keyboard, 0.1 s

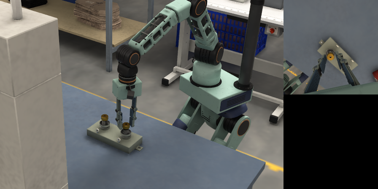R -28 969 1452, -1 100 -1, -90 -1 -43, 37. Base. Camera 1068, 2 50 86, 100 -3 0

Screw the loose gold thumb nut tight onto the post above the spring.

> r1 q12
